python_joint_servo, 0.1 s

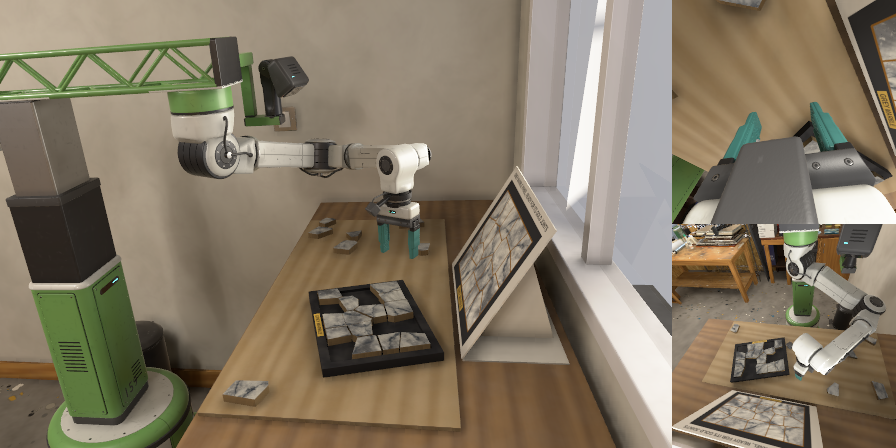R joints -62 76 86 105 -77 -97 -103, 760 60 78, 0 0 -100, 88 -48 0, 72. Torso joints 435. Base. Camera 809 -1148 605, -16 92 -35, 99 14 -7
arm.servo_j([-1.076, 1.326, 1.501, 1.825, -1.352, -1.696, -1.800])
arm.gripper.move(0.072)
torso.move(0.435)
base.move(0.000, 0.000, 0.000)

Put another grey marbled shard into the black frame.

arm.servo_j([-1.141, 1.322, 1.479, 1.710, -1.339, -1.691, -1.756])
